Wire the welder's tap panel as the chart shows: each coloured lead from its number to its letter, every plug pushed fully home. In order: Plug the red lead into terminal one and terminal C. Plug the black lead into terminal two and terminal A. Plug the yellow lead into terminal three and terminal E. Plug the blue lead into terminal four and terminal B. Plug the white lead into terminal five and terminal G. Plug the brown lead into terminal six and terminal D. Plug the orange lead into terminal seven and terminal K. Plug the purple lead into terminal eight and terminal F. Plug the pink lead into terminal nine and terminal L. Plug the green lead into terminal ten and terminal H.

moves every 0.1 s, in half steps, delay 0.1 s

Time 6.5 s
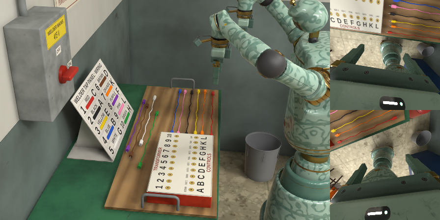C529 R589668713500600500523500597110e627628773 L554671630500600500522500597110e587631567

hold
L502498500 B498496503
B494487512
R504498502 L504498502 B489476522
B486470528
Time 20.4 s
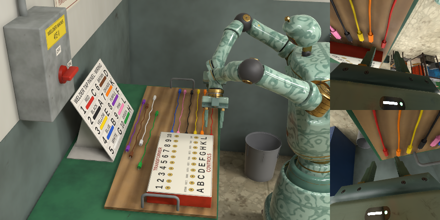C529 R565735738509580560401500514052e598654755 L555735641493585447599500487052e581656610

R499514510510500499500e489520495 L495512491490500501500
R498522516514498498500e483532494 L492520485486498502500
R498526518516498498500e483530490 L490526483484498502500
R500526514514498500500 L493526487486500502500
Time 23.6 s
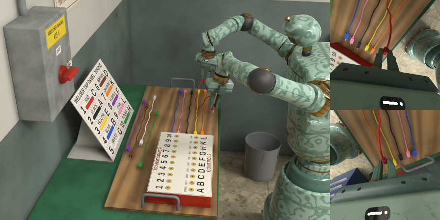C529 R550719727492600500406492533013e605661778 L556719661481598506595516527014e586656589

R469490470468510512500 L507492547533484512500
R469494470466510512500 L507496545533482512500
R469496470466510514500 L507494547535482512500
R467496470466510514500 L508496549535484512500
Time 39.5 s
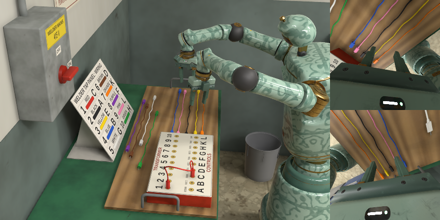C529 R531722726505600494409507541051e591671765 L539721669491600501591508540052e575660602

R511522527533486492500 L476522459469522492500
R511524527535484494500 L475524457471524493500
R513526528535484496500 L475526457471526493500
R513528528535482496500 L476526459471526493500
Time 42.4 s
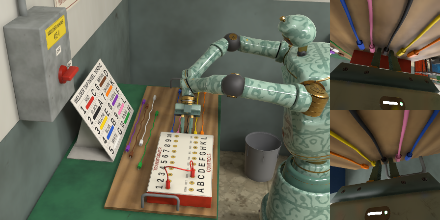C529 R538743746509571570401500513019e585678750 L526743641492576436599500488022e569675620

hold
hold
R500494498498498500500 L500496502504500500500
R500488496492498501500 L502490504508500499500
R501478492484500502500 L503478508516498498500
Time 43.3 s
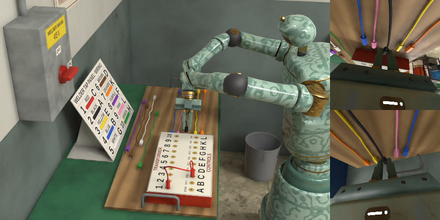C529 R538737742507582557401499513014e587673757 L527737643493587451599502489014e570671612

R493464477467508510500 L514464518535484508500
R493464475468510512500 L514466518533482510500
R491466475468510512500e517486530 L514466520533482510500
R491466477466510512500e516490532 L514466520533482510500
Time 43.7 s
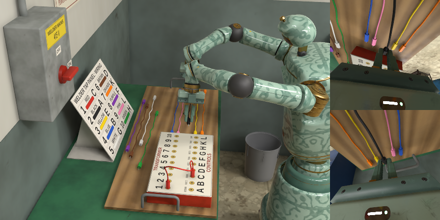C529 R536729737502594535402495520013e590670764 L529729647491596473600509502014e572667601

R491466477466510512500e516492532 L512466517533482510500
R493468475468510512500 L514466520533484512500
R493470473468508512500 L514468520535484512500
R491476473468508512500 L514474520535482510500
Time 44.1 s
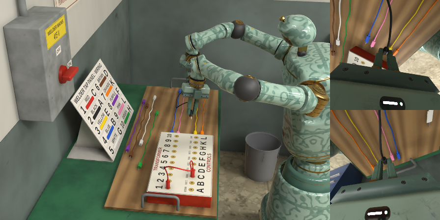C529 R534722732495599511405492529013e594668770 L532722652485599496597515518014e576665591

R489482473466510512500 L516482520533482510500
R489488471466510512500 L516488522533484510500
R489492471466510512500 L515492524533484510500
R489496471468510512500 L515496524533482510500
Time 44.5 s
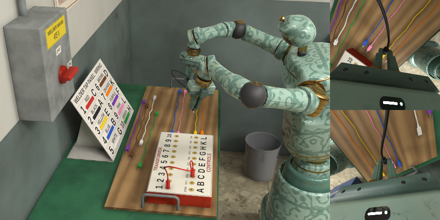C529 R531718726486598488408491537013e596671776 L535718656477596518593516534014e580667581

R487496470468510512500 L517496524533482512500
R489496469468508512500 L517494524535484512500
R489494469466508512500 L518494522535484512500e518520468
R488494468466510512500 L517494524533484510500e515516474
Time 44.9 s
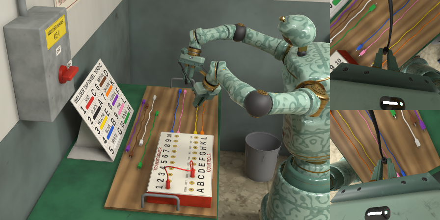C529 R528718720476591467411493546013e598676782 L538717662465586537586513550014e583672573

R489494469468510512500 L517496524533484510500
R489496471468510512500 L515498524533484512500
R489494473468508512500 L514494522531484512500
R491494477475506511500 L514494518525486509500
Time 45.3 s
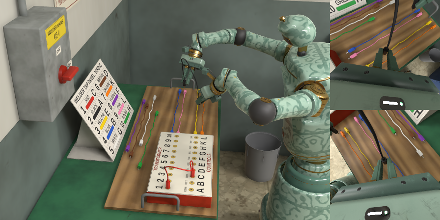C529 R526717713465579449415497553013e600683786 L541717667453572551578506563014e586676568

R496496483483506508500 L511496513517490506500
R497498490490504503500 L505498507512496503500
L504498502
hold
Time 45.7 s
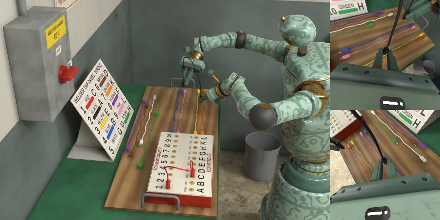C529 R524716709459569440418500557013e602688788 L543716670446562557573500569014e586680567

hold
hold
hold
R502498500 L500498500 B500502501
B502510506
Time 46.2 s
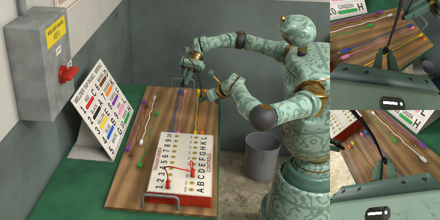C529 R524716709459568440418500557013e602688788 L543716670446562557573500569014e586681567

B504521512
B505531518
B506541524
B507550529
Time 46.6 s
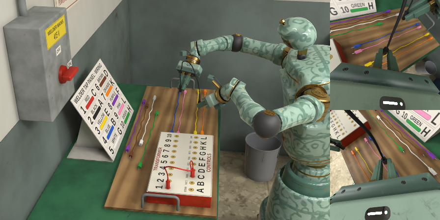C529 R520716692461568438415500553013e596688777 L540716654444562555570500572014e587681556

B508557533
B509562537
B509565539
B509566539
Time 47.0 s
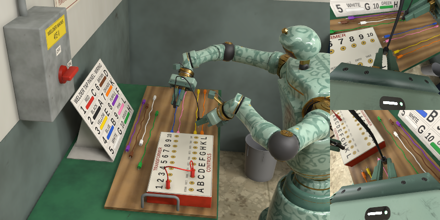C529 R512716651468569435410500544013e580688745 L537716615438562549562500578014e593681524

B509566539
B509563537
B508558534
B507552530
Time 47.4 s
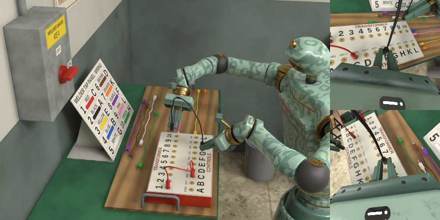C529 R509716604476569432406500534013e565688705 L538716571433562542553500585014e604681487

B506544525
B505534520
B504523514
B502512507
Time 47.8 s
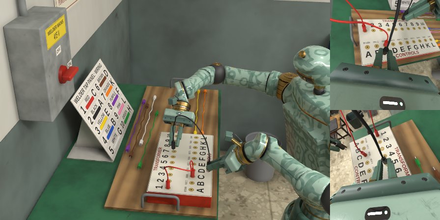C529 R510716574481569430404500527013e558688674 L541716543430562537546499589014e615681460

hold
hold
hold
hold
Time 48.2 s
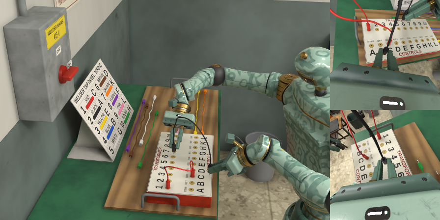C529 R510716573481568430404500527013e558688673 L541716542430562536546500589014e616681459

hold
R498502484 L490502497
R492506461 L477506491
R486514432 L458512483498500498500
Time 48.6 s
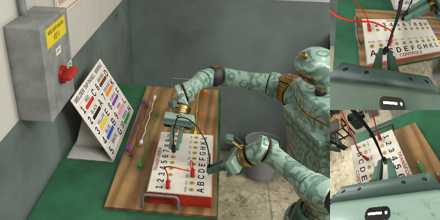C529 R510717571481569430404500526013e557688672 L540716542430562536546500589014e616681459

R484518414 L444516478
R484520414502500502500 L444520478
R486518428 L454520481
R492512451 L471514489498498500500
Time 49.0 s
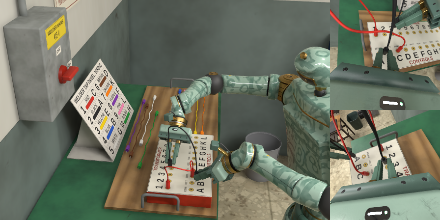C529 R506721553482569430403500526013e553690656 L528720537431563536546500589014e613683461

R495508473 L485508494
R499508488 L494508497
R500510496 L500510500
R502508500 L500508500
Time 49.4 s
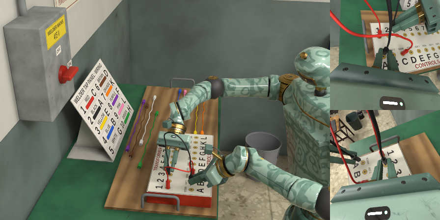C529 R505724548481569430404500526013e552691648 L525723536431564535545500589014e611684462

R502504502
L502500502
hold
hold
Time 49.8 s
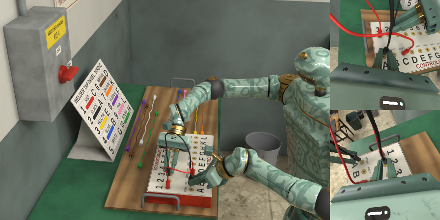C529 R505725548481569430404500526013e552692649 L525724536431563535545500589014e611685462

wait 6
L502498498
hold
hold
hold
R504504498 L504504500
R506508497 L508508501
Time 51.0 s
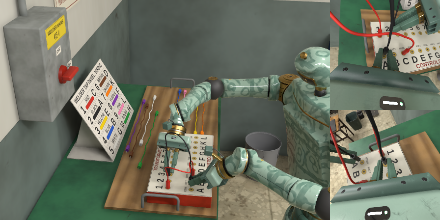C529 R505725548481569430404500526013e552692649 L525724536431563535545500589014e611685462

R506510497 L508510499502500500500
R504510498 L504508500
R502514500 L502514500
R500518502 L502518500
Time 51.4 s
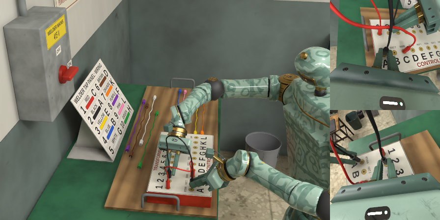C529 R506727548481569430404500526013e552693649 L526726536431563536545500589014e611686461

R500514502e500502502
L502508498
hold
hold
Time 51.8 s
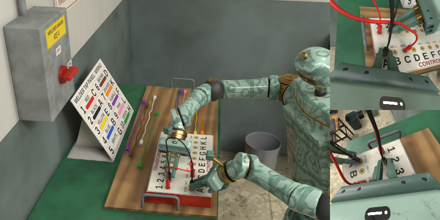C529 R506729548481569430404500526013e552694649 L526728536430562536546500589014e611688461

hold
R500510500 L502512498
R500520500 L502522498
R500530500 L502530498
R500536498 L502536498e496504504
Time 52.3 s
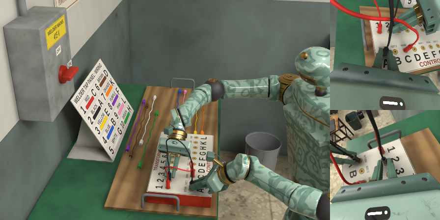C529 R506730548480568429404499527013e552695649 L526729536429561536545500589014e612690461

R500532498 Le493500505
R500524500 L502526498
R500510500 L502512498
R500496500 L502498498
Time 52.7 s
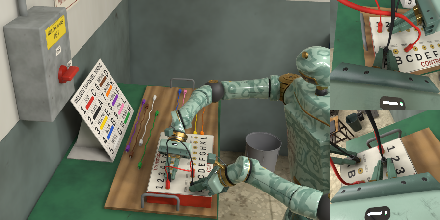C529 R506731548480567429404499527013e553696649 L526730536429560536545500589014e612690461

R500494500 L502494498
hold
L502494498498500500500
hold
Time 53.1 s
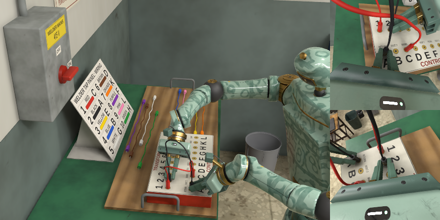C529 R506731548481569430403500526013e552695649 L526730536431563536546499589014e611688461

R502494500
hold
R502498500500500500500 L502498500500500500500
hold
hold
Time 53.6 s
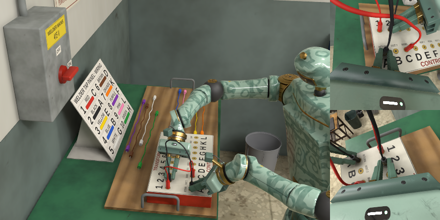C529 R506731548481570431403500526013e552695648 L526730536432564536546499589014e611688462

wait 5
R502498500500500500510 L502498500500500500510
R502498500500500500508 L502498500500500500508
hold
hold
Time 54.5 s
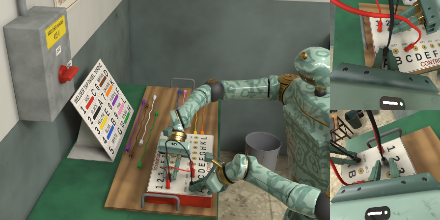C529 R506731548481570431403500526021e552695648 L526730536432564536546499589014e611688462

hold
hold
R502498502 L502498498
R504492515498500502500 L515492492500500502500
R509484531 L530486487
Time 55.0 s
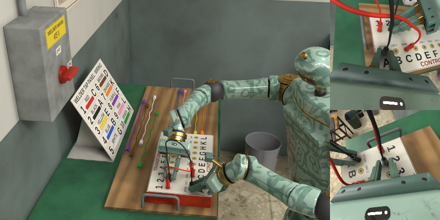C529 R506731548481570431403500526021e552695648 L526730536432564536546499589022e611688462

R514470554 L544472489
R516456568 L549458498
R514444574 L545444513
R510438568 L535440526
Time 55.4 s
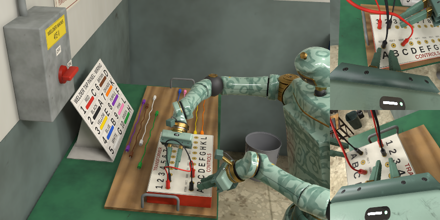C529 R508725558480569430404499526021e554692660 L534724534431563536546500589022e618685458

R508448551 L523450525
R506466533 L514466518
R504482517 L507484509
hold
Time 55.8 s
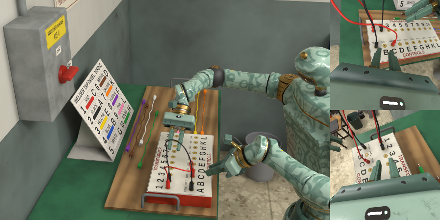C529 R510715569480569430404499526021e556688670 L540714538431563535546500589022e618680458

hold
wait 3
L502498502
hold
hold
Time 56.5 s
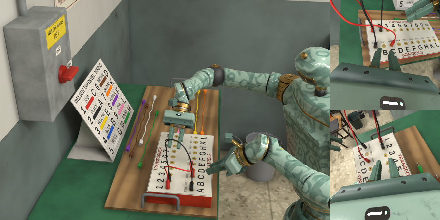C529 R510714570481569430403500526021e556688670 L540713539431563535546500589022e617680458

L500498500
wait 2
B499495497
B498487493
B496478488
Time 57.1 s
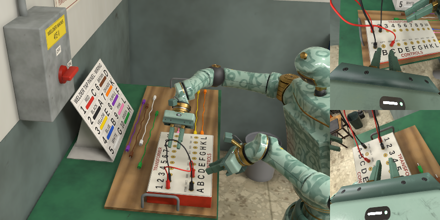C529 R510714571481569430404499526021e557688671 L540713540431563536546500589022e617680459

B494470483
B493463479
B492456475
B490449471
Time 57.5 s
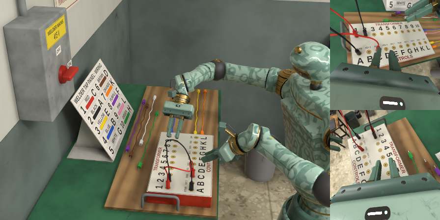C529 R509714591477569431405499531021e560688689 L537713559433563539550500586022e610680475

B489444469
R502498502500500500500 B488441467
B488440466
R502498500 B488439466
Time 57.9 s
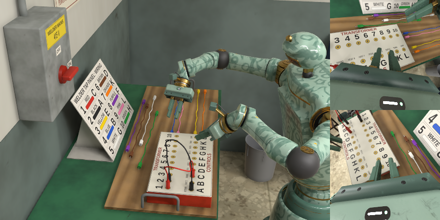C529 R510714630471569434408500540021e570688723 L535713595437563545558500581022e600680504

B488440467
B488442468
B489447469
B490452472
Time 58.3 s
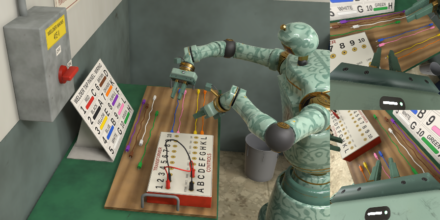C529 R515714673465569437413500549021e584688758 L536713635442563551566500575022e592680538

B492458477
B494466481
B495474485
B497482490
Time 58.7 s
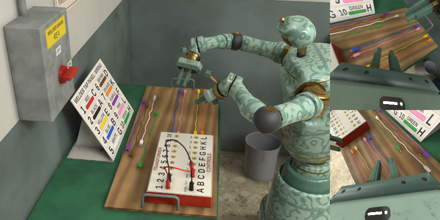C529 R522714705460569440417500555021e598688786 L540713666446563555571500570022e588680566

hold
hold
hold
hold
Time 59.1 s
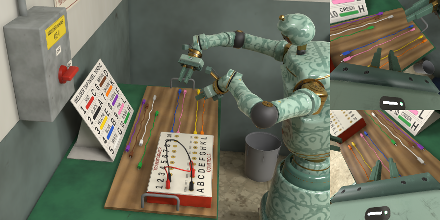C529 R523714710459569440417500556021e600688789 L541713670447563556572500569022e588680569

hold
hold
hold
R504500504504498496530 L500500498496502498530
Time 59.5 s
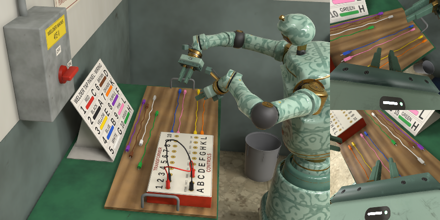C529 R523714709459569440417500556021e599688789 L541713670447563556572500569022e588680569

R509502509509498493500 L501502494489504495500
R512506516515496490500 L499506488479506490500
R518510522524494485500 L498510484473508487500
R521510527528492481500 L498512484470510484500
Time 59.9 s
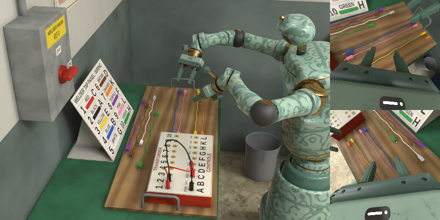C529 R524715711463574444416500555051e599685788 L541714669451570552574503567052e587677570

R521510529529492479500 L498512482466512482500
R521510529529492479500 L500512482466512482500
R521510529528492481500 L498512482466510482500
R521512527530492481500 L498510482466510484500
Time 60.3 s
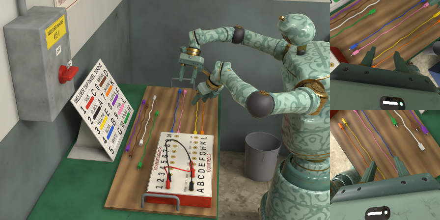C529 R528717717478589459413502550051e597679784 L540717665464586537580508559052e584671576

R521512529531492479500 L498510482466512484500
R521510529529492479500 L498510482466512482500
R521510527529492479500 L498512482466510482500
R521510527530492481500 L498512484468510484500
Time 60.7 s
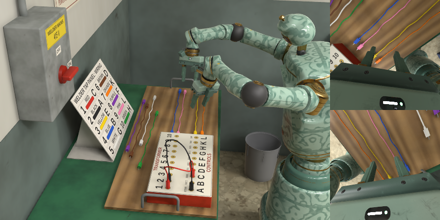C529 R533720723494597478411504545051e594674778 L539720661479596516586511549052e580666585

R521512529530490481500 L496512481468512484500
R521514529532490486500 L498516480467516486500
R521520529531488489500 L496520481469520488500
R521522529533484492500 L498524482471524491500
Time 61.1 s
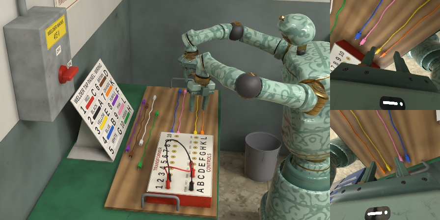C529 R537723729507600500409507540051e592671771 L539723657490599494592511538052e576663595

R521524529533484494500 L498526482471524491500
R521524527533484496500 L496524481471526491500
R521526529533482496500 L496524483471526491500
R521526529533482496500 L496526483473526491500
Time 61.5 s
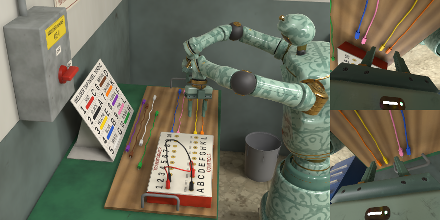C529 R541728735511596525405503530051e591670768 L537728653495596474598510518052e574664604

R521526527533484494500 L496526481473526491500
R519524526533484496500 L496524483473526491500
R517520524531484495500 L498522484475522493500
R514514518523488497500 L499516490482516496500
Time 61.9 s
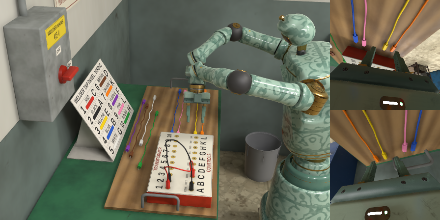C529 R545734741509587549402500518051e589670765 L536734649495590456600504497052e571668611

R511510509512494497500 L499510494488510497500
R505504507506498499500 L500504496494506497500
hold
R502500500502500500500
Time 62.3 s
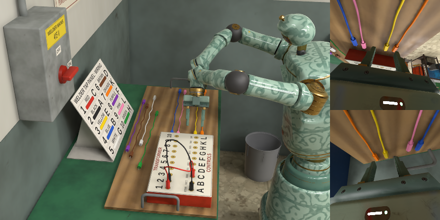C529 R547736744508580559401500512051e589671763 L536737648494585448599500488052e570669614

hold
hold
hold
R499506506508498499470 L501506490492500501469
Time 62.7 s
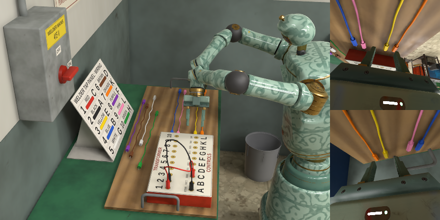C529 R547737744508580560401500512051e589671763 L536737648494585448599500488052e570669614

R499514512516498498500 L500512482484498502500
R498522514518498498500 L500520480482498502500
R501526512516498500500 L500524482484498502500
R501520508 L501520488490500503500
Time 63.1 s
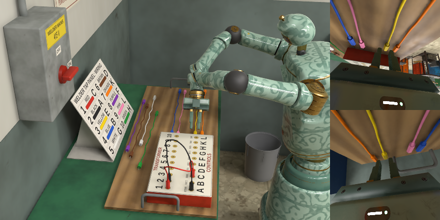C529 R547740746508574567401500511021e587672760 L536739645494580440599500489021e570670617

R502514504504500500500 L501514494
L502506498498500500500
hold
hold
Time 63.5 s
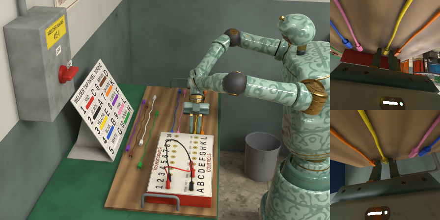C529 R547743748508571570401500511021e586675758 L536743643493577436599500489021e569672618

hold
hold
R500500500500500500478 L500500500500500500479
hold
L502498500
